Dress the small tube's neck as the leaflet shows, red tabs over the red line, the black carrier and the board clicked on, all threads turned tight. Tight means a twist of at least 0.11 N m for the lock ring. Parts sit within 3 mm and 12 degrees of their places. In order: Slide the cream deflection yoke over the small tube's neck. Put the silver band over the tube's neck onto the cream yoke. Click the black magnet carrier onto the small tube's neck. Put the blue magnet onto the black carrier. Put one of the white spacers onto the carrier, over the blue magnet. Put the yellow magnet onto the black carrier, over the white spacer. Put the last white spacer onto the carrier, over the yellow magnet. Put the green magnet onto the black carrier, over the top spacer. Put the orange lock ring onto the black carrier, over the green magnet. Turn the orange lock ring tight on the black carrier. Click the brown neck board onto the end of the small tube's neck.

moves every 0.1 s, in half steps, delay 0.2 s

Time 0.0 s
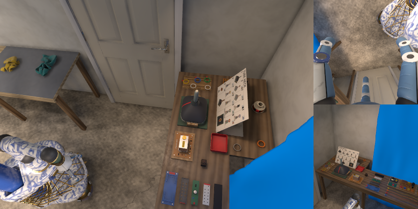C557 R348790327500600500444500583142t500418647i571541647m429541647e271740350

hold
R500498500
R500492500e500492500
R500482500e500482500
R500474500e500474500
R500468500e500466500
R500462500e500460500
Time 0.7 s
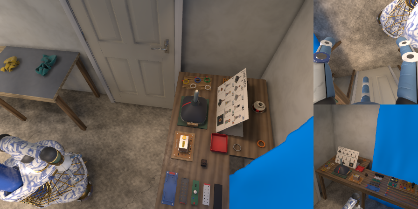C557 R348788327500600500444500583142t500418647i571541647m429541647e271739350

R500454500e500458500
R500448500e502460499
R500450500e502460499
R500456500e500458500
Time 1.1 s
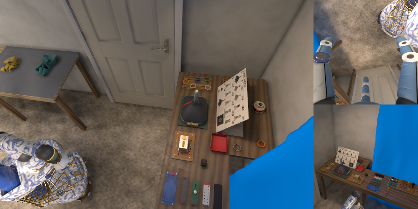C557 R348780327500600500444500583142t500418647i571541647m429541647e271731350

R500460500e500458500
R500460500e500458500
R500458500e500458500
R500456500e500458500
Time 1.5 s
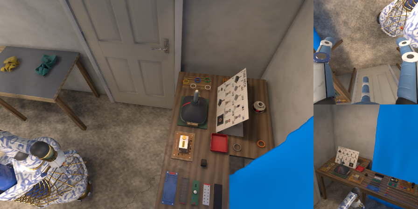C557 R348770327501600500444500583142t500418647i571541647m429541647e271722350

R500460500e500458500
R500458500e500458500
R500458500e500458500
R500458500e500458500
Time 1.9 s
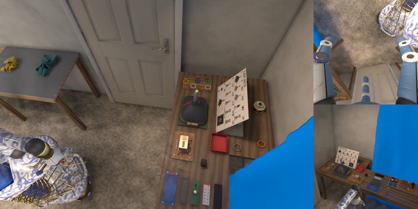C557 R348761327500600500444500583142t500418647i571541647m429541647e272713350

R500458500e500458500
R500458500e500458500
R500458500e500458500
R500456500e500458500
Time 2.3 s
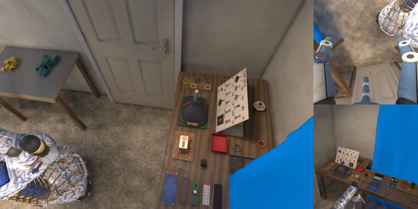C557 R348752327500600500444500583142t500418647i571541647m429541647e272704350

R500458500e500458500
R501458502e500458500
R500458500e500458500
R500458500e500458500
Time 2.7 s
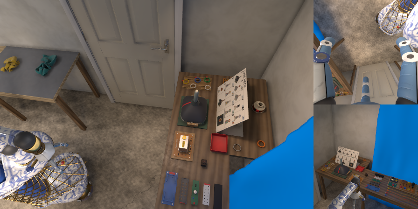C557 R348742327500600500444500583142t500418647i571541647m429541647e272694350

R500458500e500458500
R500458500e498458501
R500458500e500458500
R500458500e500458500
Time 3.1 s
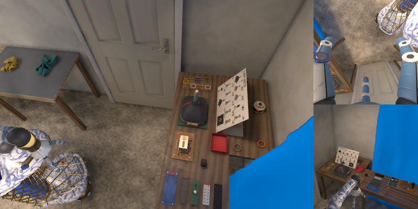C557 R348733327500600500444500583142t500418647i571541647m429541647e272685350

R500460500e498458501
R500458500e498456501
R498458501e500456500
R500460500e498458501
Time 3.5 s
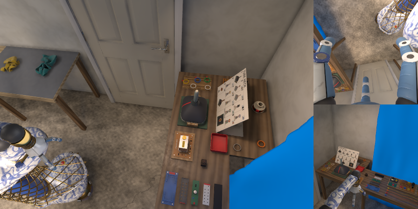C557 R348724327500600500444500583142t500418647i571541647m429541647e272676350

R500466500e498458501
R500474500e498464501
R500482500e498478501
Re500492500
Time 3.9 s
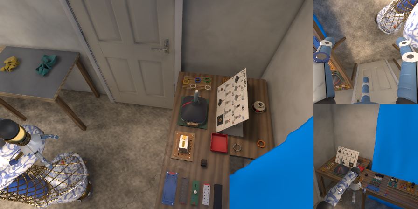C557 R348716327500600500444500583142t500418647i571541647m429541647e271667350

hold
hold
hold
B501500500
B504500500
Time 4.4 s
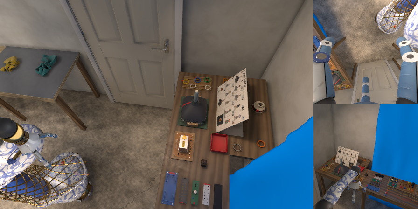C557 R348714327500600500444500583142t500418647i571541647m429541647e271664350

B506499500
B508499499
B510499499
B513499499
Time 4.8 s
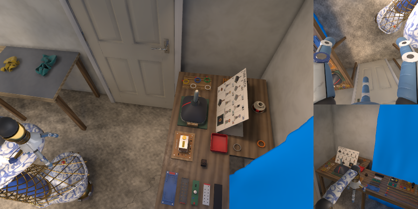C557 R350714328500600500444500583142t500418647i571541647m429541647e272664350

B515498499
B517498499
B518498499
B520498499
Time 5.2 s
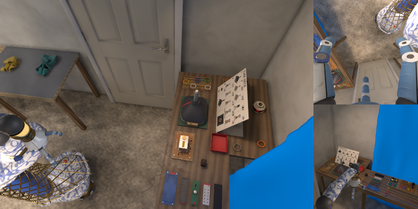C557 R355714330500600500444500583142t500418647i571541647m429541647e277664353

B523497499
B525497498
B527497498
B529497498
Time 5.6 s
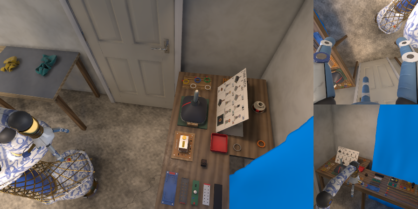C557 R363714334501600500444500583142t500418647i571541647m429541647e285664357

B531496498
B532496498
B534496498
B536496498
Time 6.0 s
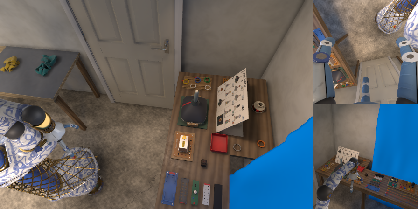C557 R374714339500600500445500583142t500418647i571541647m429541647e296664362

B538496498
B539496497
B540495497
B542495497
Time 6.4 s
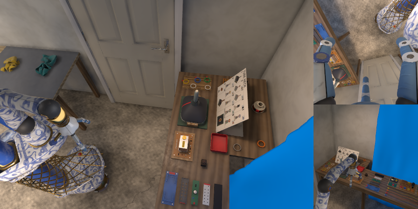C557 R388714346500600500445500584142t500418647i571541647m429541647e310664369

B544495498
B544495498
B545495497
B546495497
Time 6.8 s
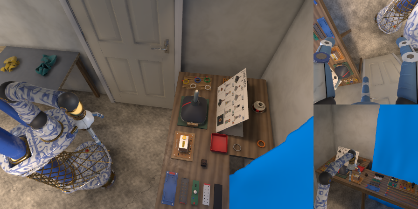C557 R405714353500600500446500584142t500418647i571541647m429541647e326664377

B548495497
B549494497
B550494497
B550494497
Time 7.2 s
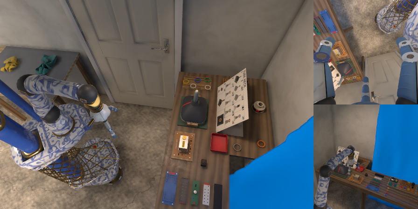C557 R422714361500600500447500585142t500418647i571541647m429541647e344664386

B550494496
B551494496
B552494497
B552494497
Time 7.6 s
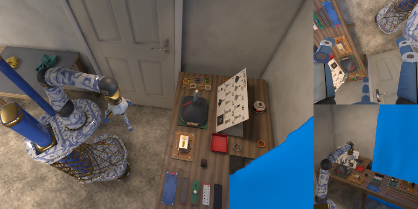C557 R442714370500600500448500585142t500418647i571541647m429541647e363664395

B552494497
B553494497
B553494497
B553494496
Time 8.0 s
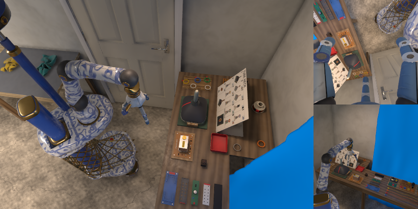C557 R462714378500600500448500586142t500418647i571541647m429541647e384664405

B553494496
B552494497
B551494497
B552494497
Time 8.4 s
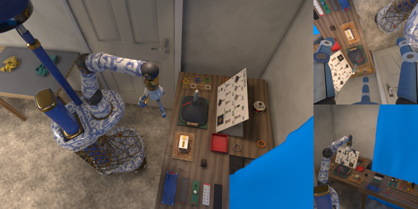C557 R483714387500600500449500586142t500418647i571541647m429541647e405664414

B551495497
B550495497
B550494497
B549494497
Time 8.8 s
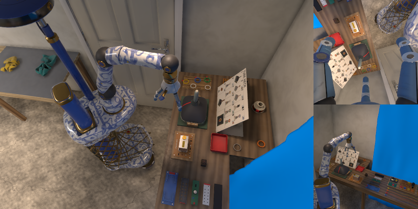C557 R503714395500600500450500587142t500418647i571541647m429541647e425664423

B548494497
B547495497
B547495497
B545495497
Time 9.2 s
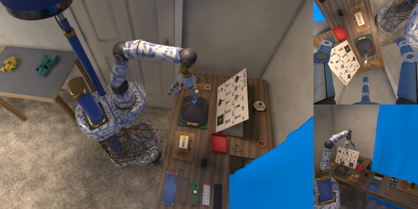C557 R522714403500600500451500587142t500418647i571541647m429541647e445664431

B543495497
B542495497
B541495497
B540495498
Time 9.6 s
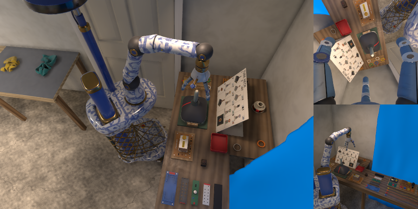C557 R539714409500600500452500588142t500418647i571541647m429541647e463664439

B538496498
B536496498
B535496497
B534496498
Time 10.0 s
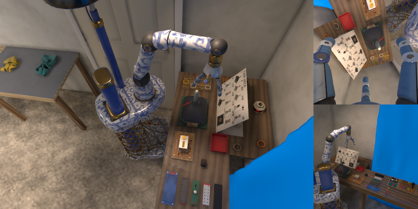C557 R555714415500600500452500588142t500418647i571541647m429541647e479664445

B531497498
B529497498
B528497498
B526497499
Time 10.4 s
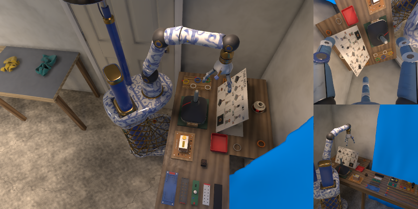C557 R568714420500600500453500588142t500418647i571541647m429541647e492664451

B524497499
B521497498
B520498498
B518498499
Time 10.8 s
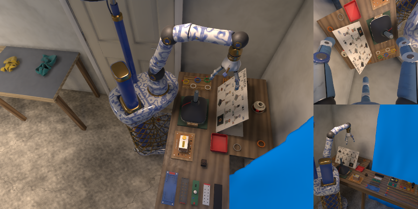C557 R578714424500600500453500588142t500418647i571541647m429541647e503664455

B516498499
B513498499
B511499499
B509499500
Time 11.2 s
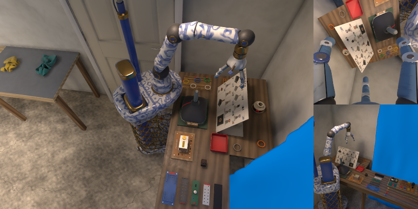C557 R585714426500600500454500589142t500418647i571541647m429541647e510664457

B507499500
B504500500
B502500500
hold
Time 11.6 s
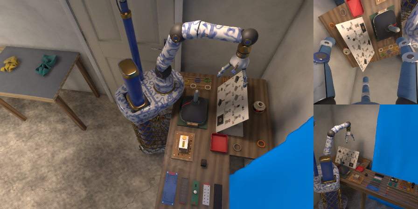C557 R588714427500600500454500589142t500418647i571541647m429541647e514664459

hold
hold
hold
B501500500
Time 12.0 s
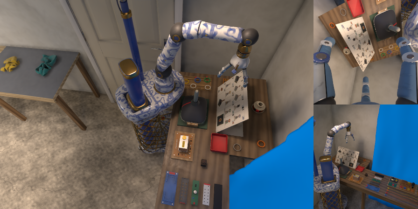C557 R588714427500600500454500589142t500418647i571541647m429541647e514664459

B508498500
B518496500
B527494500
B530493501
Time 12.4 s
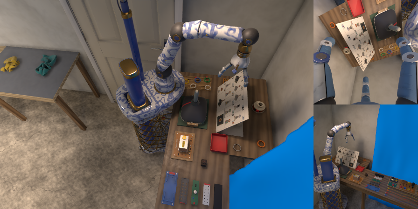C557 R590714428501600500454500589142t500418647i571541647m429541647e516664459

B527494501
B517496500
hold
hold
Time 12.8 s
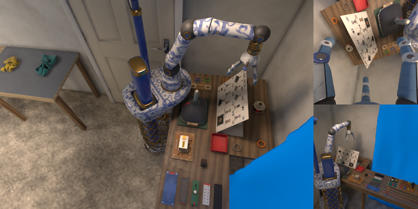C557 R603714431500600500454500589142t500418647i571541647m429541647e527664463

hold
hold
hold
hold
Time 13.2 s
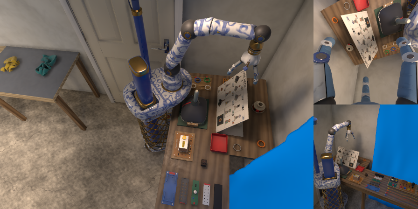C557 R603714431500600500454500589142t500418647i571541647m429541647e529664463

R525524506t500502500i499499500m501499500
R553550515t500507500i494497500m506497500
R569566521t500512500i490494500m510494500
R569568521499500498500t500511500i490495500m510495500
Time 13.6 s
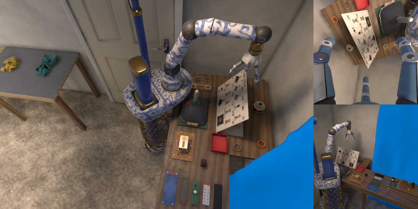C557 R606717432500600500454500589142t500419647i570540647m430540647e530664463

R571572520t500509500i491495500m509495500
R571574520t500506500i491495500m509495500
R571576520501498497500t500505500i491494500m509494500
R570576518t500505500i491495500m509495500
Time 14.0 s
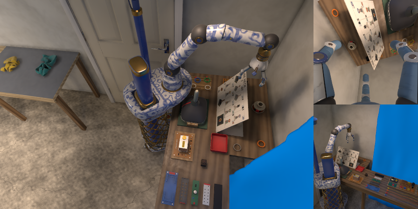C557 R622733436500600500454500589119t500433647i558534647m442534647e542670460

R568578519t500506500i491495500m509495500
R566578518498500496500t500507500i491495500m509495500
R566580518t500508500i490494500m510494500
R563580517t500508500i490494500m510494500
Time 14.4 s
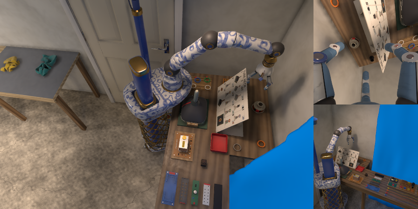C557 R637750441501600500453500588098t500439647i547528647m453528647e555678458

R562584516t500508500i490494500m510494500
R559584515t500508500i496497500m504497500
R558586515500500496500t500509500i495497500m505497500
R555590514t500511500
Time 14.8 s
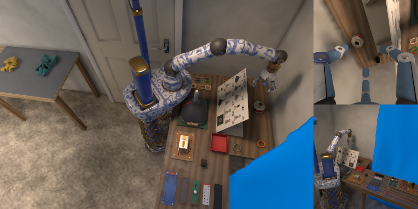C557 R650767445501600500453501588074t500449647i536521647m464521647e568691458

R550590512t500504499i493496498m508496498
R544592510t500518496i475486491m525486491
R540596510t500504500i499500500m501500500
R535600508t500512497i491495497m509495497
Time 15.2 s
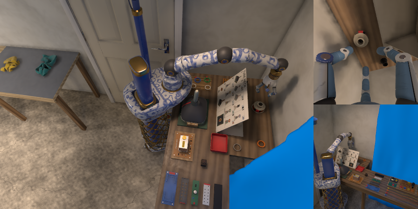C557 R661787448502600500453501588059t500459647i531518646m470518646e579707459

R527600505t500495502i512507504m487507504
R519598502498498496500t500496501
R511578499
R504558498
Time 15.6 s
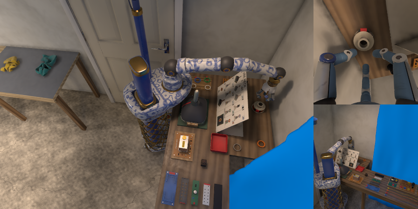C557 R668808450502600499452502588045t500467646i525515645m475515645e587728461

R500532500i502501500
hold
hold
hold
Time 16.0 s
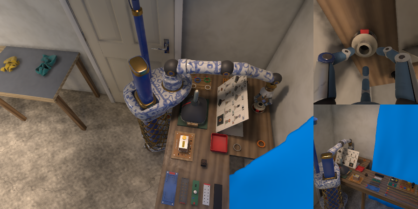C557 R669819450504600499452503587058t500463647i532518647m468518647e588737461

hold
R500510496502502499500
R501524493
R503532492499500498500
R504532494
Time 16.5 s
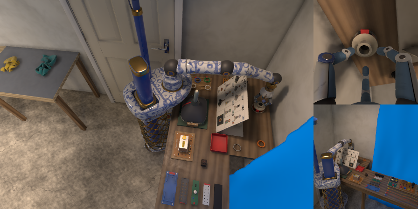C557 R669819449504600499452503588058t500463647i532519647m468518647e588737461

R501528497
R501526497
R502514499
R500506500
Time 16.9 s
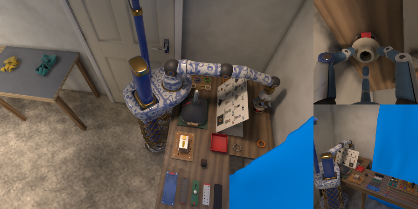C557 R669826448505600499452503588058t500463647i532519647m468518647e588743460

hold
Rt500503500i497498500m503499500
Rt500505500i495497500m505497500
hold
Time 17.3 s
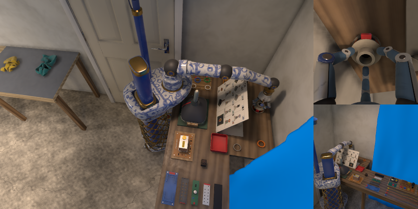C557 R669828448505600499452503588058t500463647i532519647m468518647e588745460

Rt500505500i495497500m505497500
Rt500505500i495497500m505497500
Rt500505500i495497500m505497500
Rt500505500i495497500m501500500
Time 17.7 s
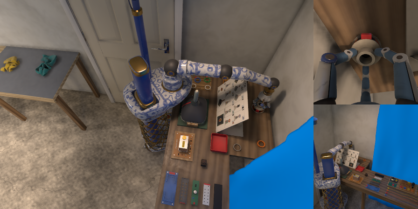C557 R669828448505600499452503588046t500469647i527515647m473515647e588745460

Rt500501500i498499499m503499499
Rt500512495i484491492m517490492
Rt500521490i473484484m529483484
R500496500t500522490i472484484m530483483
R500484500
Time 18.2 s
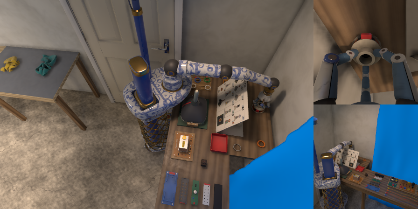C557 R669828448505600499452503588039t500473646i523513646m476514647e588745460

R500470500i473486485m528483484
R500462500t500524488i470484481m532481480
R500462500t500527486i466482478m535479477
R498476501t500529484i464481475m538478473
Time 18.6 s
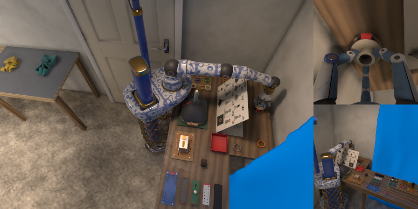C557 R669825448505600499452503588038t500474646i523512646m476514646e588743460

hold
hold
Ri464481475m538477473
R500492500
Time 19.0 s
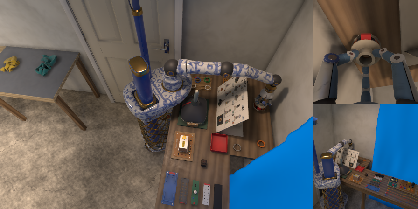C557 R669821448505600499452503588037t500475645i522512646m476515646e588738460

R500462500
R500428500500502500500
R497404499500504500500
R493394499501504502500
R490390498501504502500
